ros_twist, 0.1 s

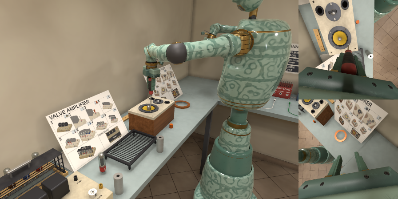R 405 -390 394, 24 38 -89, 83 -55 -1, 40. L 453 329 304, 1 1 -100, -92 38 -1, 29. Base. Camera -181 1318 735, 50 -77 -40, -84 -55 0

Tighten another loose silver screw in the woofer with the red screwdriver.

right_twist: {linear: {x: 0.000, y: 0.000, z: 0.000}, angular: {x: 0.00, y: 0.00, z: 0.00}}
right_gripper: {position: 0.040}
left_twist: {linear: {x: 0.004, y: -0.001, z: -0.004}, angular: {x: 0.00, y: 0.00, z: 0.00}}
left_gripper: {position: 0.000}
cmd_vel: {linear: {x: 0.000, y: 0.000}, angular: {z: 0.00}}
